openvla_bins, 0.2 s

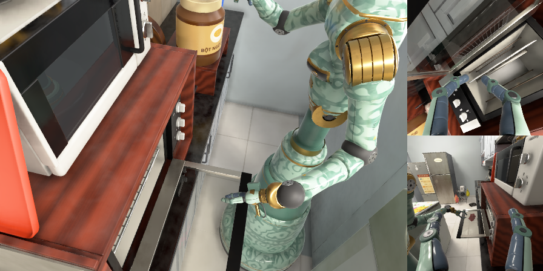R 87 -390 797, -24 76 -60, -97 -22 10, 83, tips 0 -50 96, 0 49 97. L 63 172 760, -87 16 47, -46 10 -88, 15, tips 0 13 96, 0 -13 97. Camera 834, 6 -66 -75

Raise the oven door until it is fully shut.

128 128 128 128 128 128 255 128 128 128 128 128 128 158 136 137 154 120 119 48 128 128 128 128 128 128
